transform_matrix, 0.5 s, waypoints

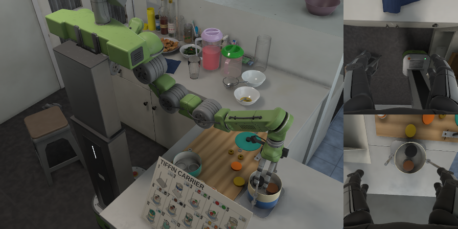R 90 -789 242, 0 -2 -100, 100 10 0, 126, tips 19 -86 140, 18 84 140, -18 85 140, -18 -85 140. L 459 263 152, 0 0 -100, 0 -100 0, 126, tips 18 74 147, 18 -74 147, -18 -74 147, -18 74 147. Base. Camera -746 -1049 1253, 56 50 -66, 64 -77 -5
right matrix: -0.099 0.995 0.005 0.090 0.995 0.099 -0.017 -0.789 -0.017 0.003 -1.000 0.242; gripper: 0.126; thumb: 0.019 -0.086 0.140; index: 0.018 0.084 0.140; middle: -0.018 0.085 0.140; ring: -0.018 -0.085 0.140
left matrix: 1.000 0.000 0.000 0.459 0.000 -1.000 0.003 0.263 0.000 -0.003 -1.000 0.152; gripper: 0.126; thumb: 0.018 0.074 0.147; index: 0.018 -0.074 0.147; middle: -0.018 -0.074 0.147; ring: -0.018 0.074 0.147
base: 0.000 0.000 0.000

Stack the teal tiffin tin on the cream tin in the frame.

right matrix: 0.029 1.000 0.002 0.069 1.000 -0.029 -0.002 -0.640 -0.002 0.002 -1.000 0.183; index: 0.018 0.085 0.140
left matrix: 1.000 0.000 0.001 0.459 0.000 -1.000 0.003 0.263 0.001 -0.003 -1.000 0.151
